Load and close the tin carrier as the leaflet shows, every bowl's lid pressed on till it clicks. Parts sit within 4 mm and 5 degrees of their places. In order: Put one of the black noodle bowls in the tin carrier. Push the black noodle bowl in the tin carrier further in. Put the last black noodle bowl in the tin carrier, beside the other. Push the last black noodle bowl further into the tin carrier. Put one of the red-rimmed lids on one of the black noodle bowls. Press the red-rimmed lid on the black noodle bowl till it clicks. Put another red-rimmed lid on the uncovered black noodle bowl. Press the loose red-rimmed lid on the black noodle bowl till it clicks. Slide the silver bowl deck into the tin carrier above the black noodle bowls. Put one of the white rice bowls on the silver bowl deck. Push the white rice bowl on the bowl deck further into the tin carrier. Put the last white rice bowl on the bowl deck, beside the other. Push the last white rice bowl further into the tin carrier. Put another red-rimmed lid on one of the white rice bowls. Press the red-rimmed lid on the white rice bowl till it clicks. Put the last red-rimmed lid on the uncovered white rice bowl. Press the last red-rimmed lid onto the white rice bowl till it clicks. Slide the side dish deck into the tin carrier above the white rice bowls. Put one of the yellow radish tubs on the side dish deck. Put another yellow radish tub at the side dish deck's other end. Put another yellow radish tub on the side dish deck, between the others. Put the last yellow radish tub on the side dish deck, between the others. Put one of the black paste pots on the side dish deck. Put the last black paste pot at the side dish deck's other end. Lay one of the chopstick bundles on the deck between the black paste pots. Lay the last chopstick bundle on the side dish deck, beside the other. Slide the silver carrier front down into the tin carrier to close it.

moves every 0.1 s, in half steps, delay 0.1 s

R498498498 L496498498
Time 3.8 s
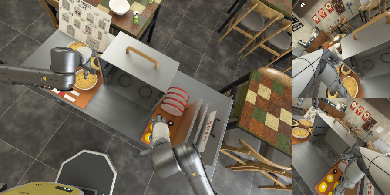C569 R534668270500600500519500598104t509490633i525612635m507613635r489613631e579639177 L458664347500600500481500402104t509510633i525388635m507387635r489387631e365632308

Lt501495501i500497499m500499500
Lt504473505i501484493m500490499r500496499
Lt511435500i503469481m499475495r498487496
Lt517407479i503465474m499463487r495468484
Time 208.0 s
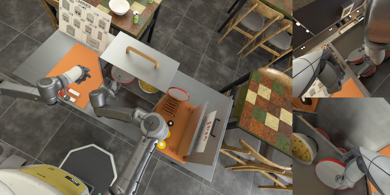C569 R491716357540507591502600491029t515528634i526573635m507573635r489544571e533652272 L446705353533587537442550435000t522453587i519450634m507453580r489456572e327684316

R502504498492498508500
R500504496492498510500
R500504494492500508500
R498504488492500508500
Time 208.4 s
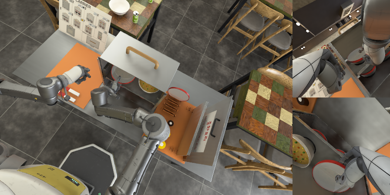C569 R491718357538514591497599486029t515528634i526573635m507573635r489544571e535652271 L447705353533587537442550435000t522453587i519450634m507453580r489456572e327684316

R494502482492498506500
R489498470494498504500
R485494460496500504500
R481490446494502504500
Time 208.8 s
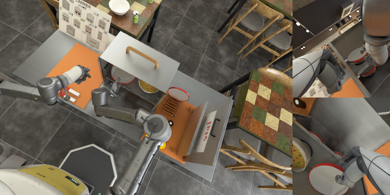C569 R489719354537521591493598481029t515528634i526573635m507573635r489544571e536651271 L446705353533587537442550435000t522453587i519450634m507453580r489456572e327684316

R477484438492500502500
R475476434492500502500
R475472436492500504500
R479476446492502504500
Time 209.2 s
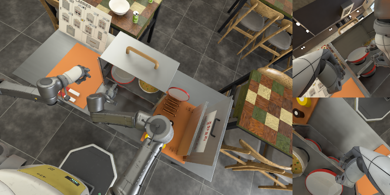C569 R485716342536526589490597476029t515528634i526573635m507573635r489544571e538648269 L446705353533587537442550435000t522453587i519450634m507453580r489456572e327684316

R485482460494502502500
R492488478
R496494490
hold
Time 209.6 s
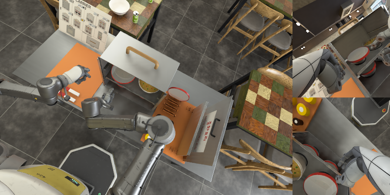C569 R481713334536530588488595472029t515528634i526573635m507573635r489544571e538644268 L446705353533587537442550435000t522453587i519450634m507453580r489456572e327684316

hold
R502498496
hold
R504496496
R514486494502508506500
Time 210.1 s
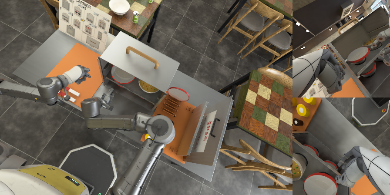C569 R481713333536530588488595472029t515528634i526573635m507573635r489544571e538644269 L447705353533587537442550435000t522453587i519450634m507453580r489456572e327684316

R528474491504516512500
R546458489508528518500
R558446485510536524500 L506496496500498500500
R570436483513542528500 L516496494500496500500
